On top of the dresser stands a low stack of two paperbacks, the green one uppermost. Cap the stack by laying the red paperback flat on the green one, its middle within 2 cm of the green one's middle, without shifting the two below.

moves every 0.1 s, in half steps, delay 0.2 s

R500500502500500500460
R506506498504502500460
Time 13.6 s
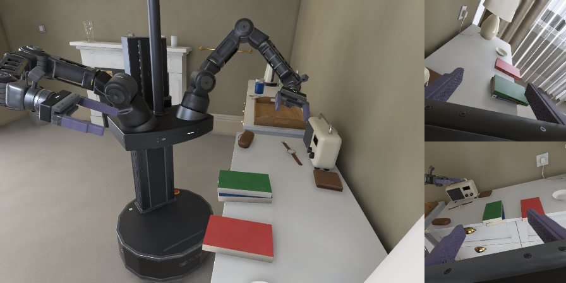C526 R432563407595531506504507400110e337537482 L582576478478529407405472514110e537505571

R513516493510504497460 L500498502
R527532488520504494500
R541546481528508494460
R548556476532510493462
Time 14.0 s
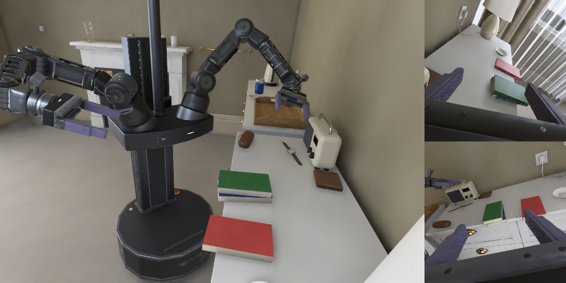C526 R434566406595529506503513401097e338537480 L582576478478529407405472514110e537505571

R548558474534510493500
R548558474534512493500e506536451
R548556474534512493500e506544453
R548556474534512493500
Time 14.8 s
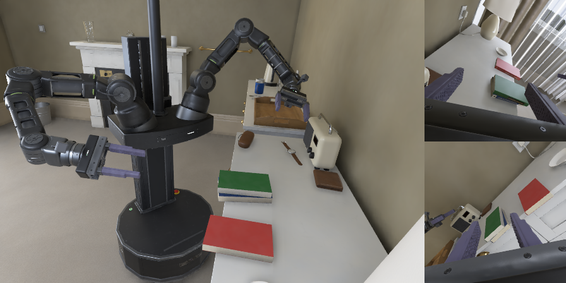C526 R456591395599515504494560420055e341552458 L582576478478529407405472514110e537505571

R548558474534512493500
R548558474534510493500
R548556474534510493500
R548556474534512493500
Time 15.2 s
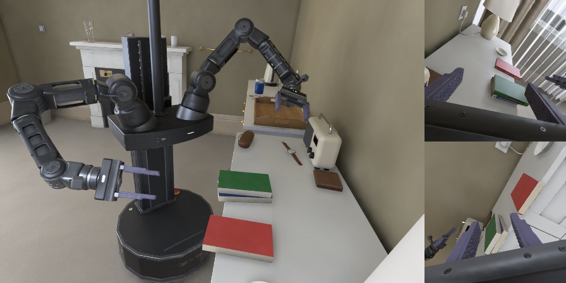C526 R467605389600509499493579439055e347563448 L582576478478529407405472514110e537505571

R546558474534512493500e538544467
R546552476534510493500e541532465
R546546478532510493500e542530469
R545538480530510494500e536532477
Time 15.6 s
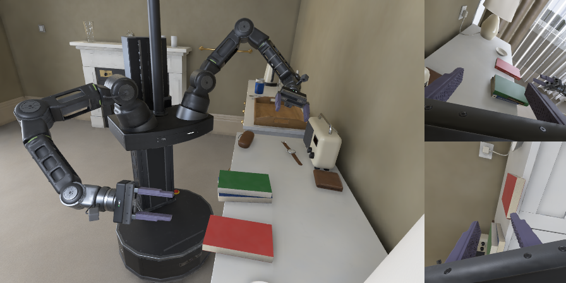C526 R478618383600504493494592462055e355575440 L582576478478529407405472514110e537505571

R541530483524510496500e533528481
R541524485518508497500e534518479
R545518486516506497500e538516477
R549514488516506497500e538514479
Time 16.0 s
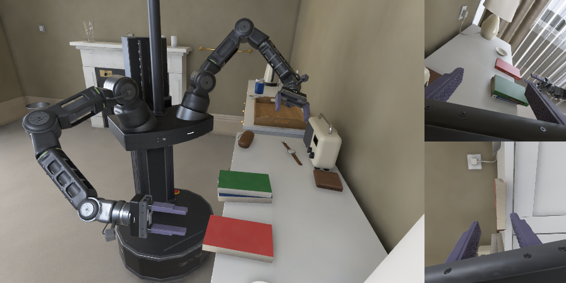C526 R488626378599501487497598482055e363582434 L582576478478529407405472514110e537505571

R551506488516506497500e538506479
R549502490514506497500e540500477
R542502493512504499500e536498479
R528500496508502499500e523496488
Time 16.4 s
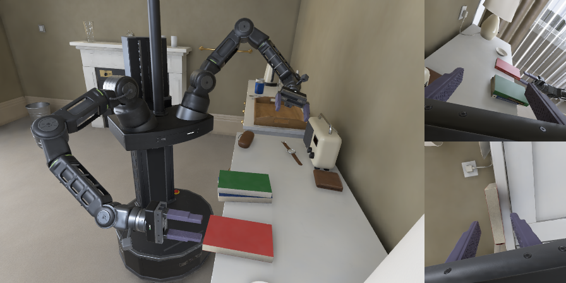C526 R499629375599500484499600495055e372584429 L582576478478529407405472514110e537504571

R510500499504502500500e510498495
R500498500
hold
hold
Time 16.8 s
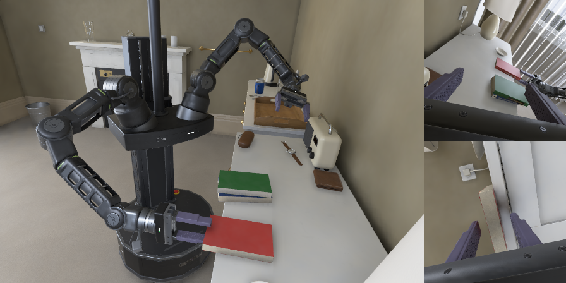C526 R504629374598500482500600500055e378584426 L582576478478529407405472514110e537504571

hold
hold
R498496502
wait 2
R498498500500500500482
R498498498
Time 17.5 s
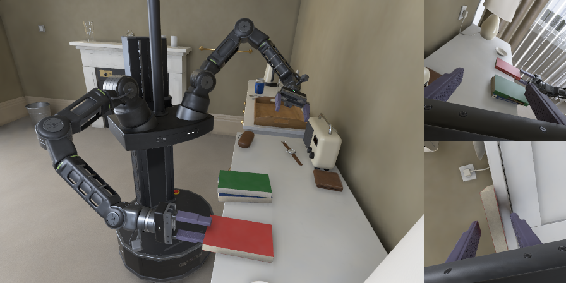C526 R504629374598500482500600500055e377583426 L582576478478529407405472514110e537504571

R498498496
hold
hold
R500498502500500498464
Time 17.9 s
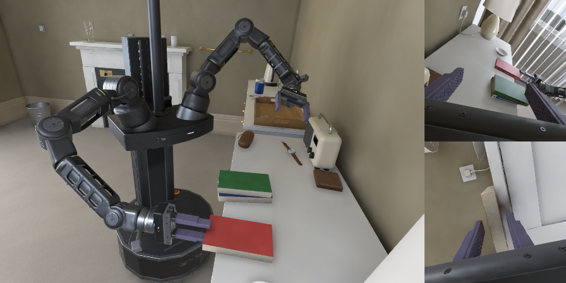C526 R504628374598500482500600500037e378583426 L582576478478529407405472514110e537504571

hold
hold
hold
R498496500
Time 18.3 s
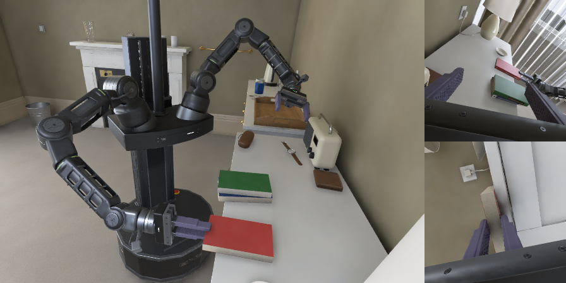C526 R504629374598500482500600500022e378584426 L582576478478529407405472514110e537505571

R498488500
R498478502
R500460502
R500444502
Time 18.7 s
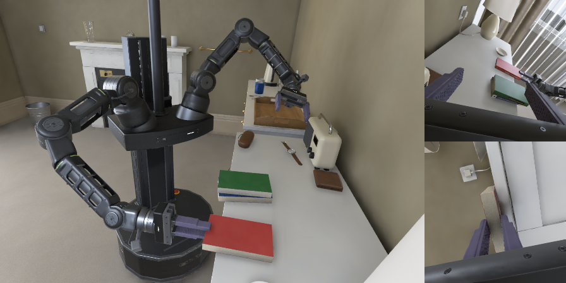C526 R504627374598500482500600500022e377583426 L582576478478529407405472514110e537504571

R498438500
R498440502
R500456502
R500472502
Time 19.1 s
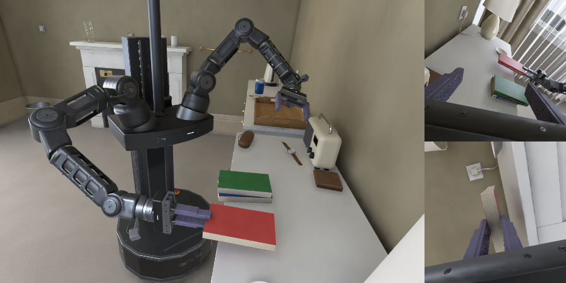C526 R504616374598501482499600500022e374576426 L582576478478529407405472514110e537504571

R498486502
hold
hold
hold
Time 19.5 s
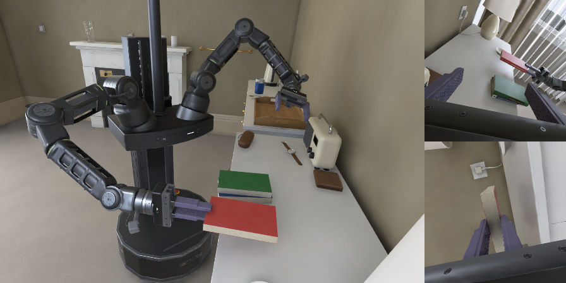C526 R504611374598500482500600500022e373573426 L582576478478529407405472514110e537504571

R499496512
R500496526
R502496548500498496500
R504498570500496496500
R505498586500496498500
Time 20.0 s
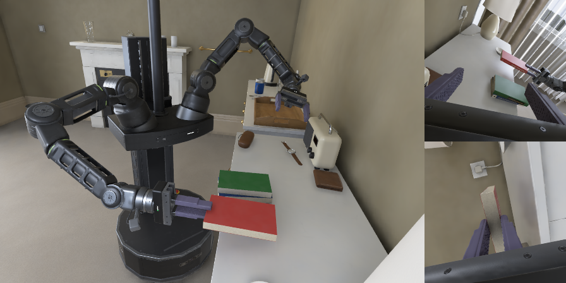C526 R504611376598501482499600500022e371574427 L582576478478529407405472514110e537504571

R506496596498494498500e474512520
R504496600498494496500e479498514
R504496600500494496500e483504513
R504496600500494498500e485506513
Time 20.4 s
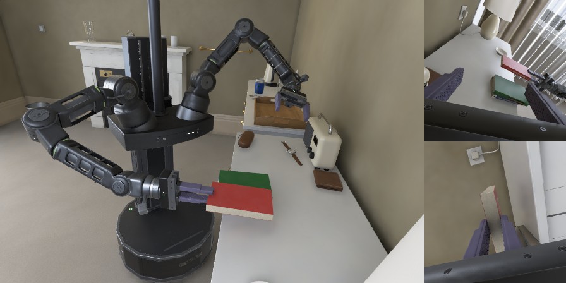C526 R505611394599500485500600500022e365578432 L582576478478529407405472514110e537505571

R506498596500494498500e491500507
R507500584e502496498
R506502570500496498500e505490492
R506504550500496498500e509492489
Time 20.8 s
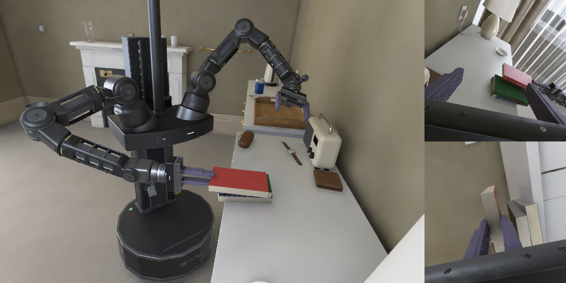C526 R506611415599500488500600500022e361580435 L582576478478529407405472514110e537505571

R506508530e513498489
R507512515e515502489
R509518507e515506489
R508518503e517502487
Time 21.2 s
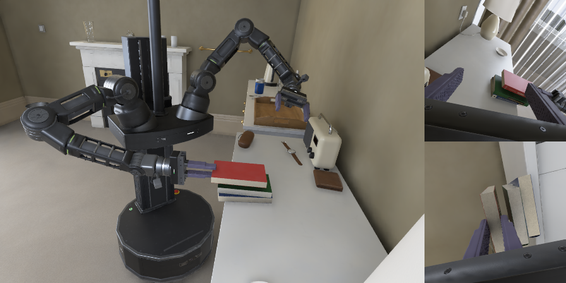C526 R508613426599499490501600500022e363579434 L582576478478529407405472514110e537505571

R506514502e517498487
R502506500
hold
hold
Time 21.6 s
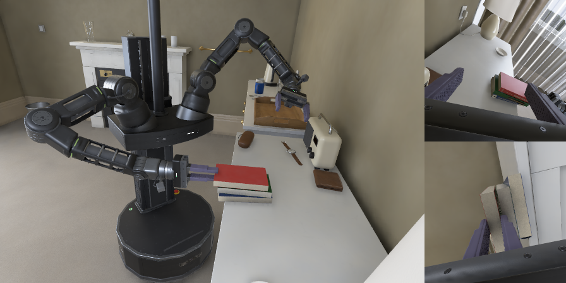C526 R510617427600499490501600500022e367579431 L582576478478529407405472514110e537505571

R498498500500500500515
hold
hold
hold
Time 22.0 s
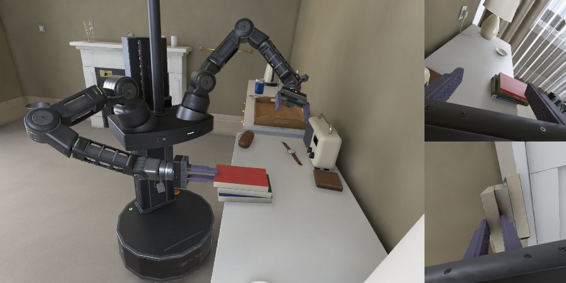C526 R510618427600500490500600500022e367579431 L582576478478529407405472514110e537505571

hold
hold
R496498502
R480498504
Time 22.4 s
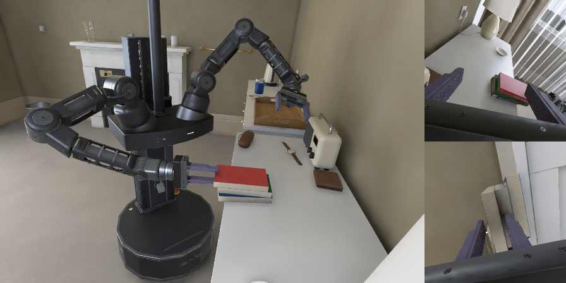C526 R510618427600499490501600500037e367579431 L582576478478529407405472514110e537505571

R462498505500500500540
R442492507500500502540
R430488506500500506535
R434480507499498518500
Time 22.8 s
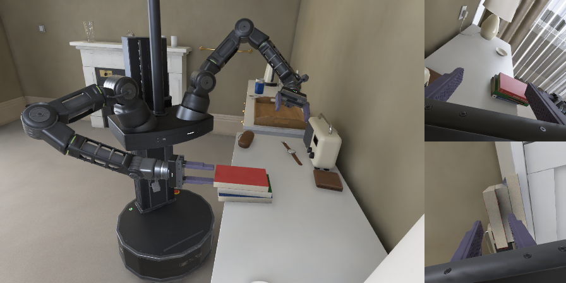C526 R504617428600500490500600500050e364576432 L582576478478529407405472514110e537505571

R446476506500498528500
R460478505502498526500e490392523
R474482504503500516500e499422516
R488490503501500508500e499462510
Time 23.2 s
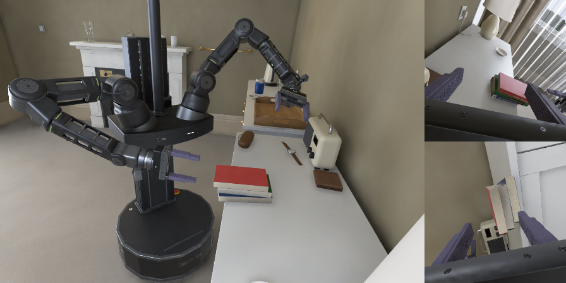C526 R491613429598515490485599501081e355557439 L582576478478529407405472514110e537505571

Re502490502
hold
hold
hold
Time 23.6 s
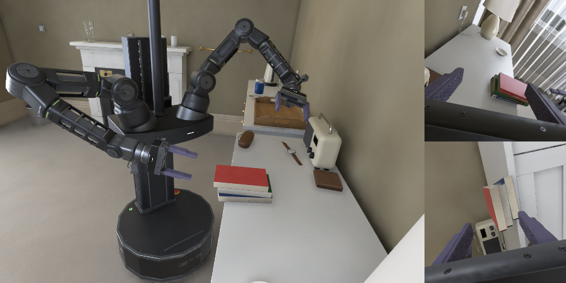C526 R488612429597521491479598502081e355546441 L582576478478529407405472514110e537505571

hold
hold
hold
hold
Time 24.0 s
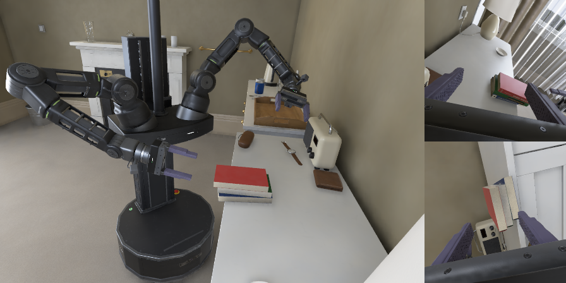C526 R489612429597521491479598502081e355546441 L582576478478529407405472514110e537505571

hold
hold
hold
hold
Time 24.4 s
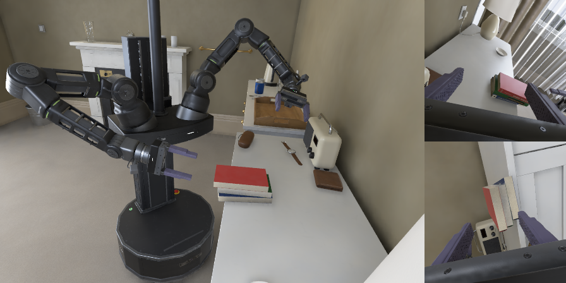C526 R489612429597521491479598502081e355546441 L582576478478529407405472514110e537505571

done
